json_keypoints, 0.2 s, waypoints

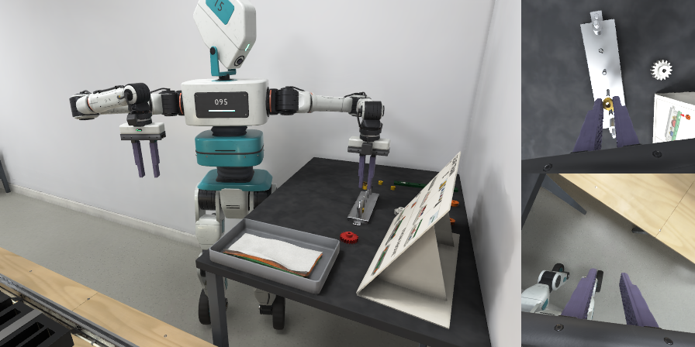R 382 -204 183, 0 -1 -100, 4 -100 1, 40. L 256 523 103, 0 0 -100, 36 93 0, 16. Base. Camera 1315 287 538, -93 -12 -35, -11 99 -3
{"right": {"points": [381.8, -203.1, 302.7, 381.1, -174.2, 182.5, 383.4, -233.6, 182.9]}, "left": {"points": [256.1, 522.6, 223.1, 262.9, 539.8, 103.2, 249.8, 505.8, 103.1]}, "base": [0.0, 0.0, 0.000]}

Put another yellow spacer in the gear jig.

{"left": {"points": [256.2, 522.9, 207.9, 259.9, 532.5, 87.9, 252.7, 513.8, 87.9]}}
